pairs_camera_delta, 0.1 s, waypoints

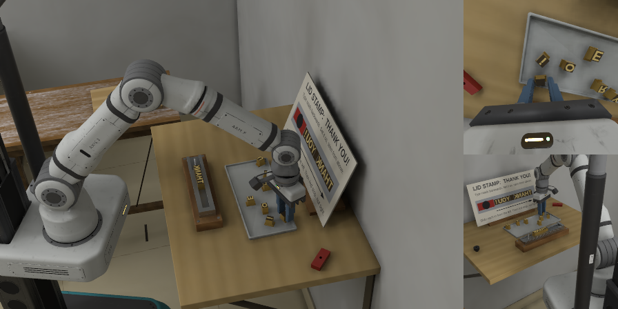R 143 154 1694, 5 76 64, -52 -53 67, 28. Camera 1242, -5 -76 -64

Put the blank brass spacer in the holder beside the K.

position x=+0 y=+0 z=+1 rotation rx=+0.0 ry=+0.0 rz=+0.0 grip=-28
